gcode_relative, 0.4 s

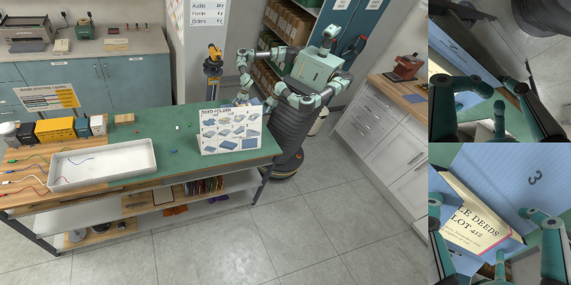R 458 -285 33, -2 -5 -100, -11 -99 6, 135, tips 0 -102 135, 39 22 147, -68 41 143. L 334 -118 28, 17 -13 -98, -77 59 -22, 10, tips 0 1 147, 17 -9 108, -16 -10 108. Base. Camera 1660 519 1162, -51 -43 -74, -72 69 10

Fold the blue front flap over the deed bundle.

T1 G91 G1 X0.0 Y0.0 Z0.0 A0.0 B0.0 C0.0 S119.4
T2 G91 G1 X32.6 Y-12.8 Z16.2 A-3.2 B-3.9 C-5.3 S10.1
T2 M100 (thumb) 0.0 -1.0 0.0
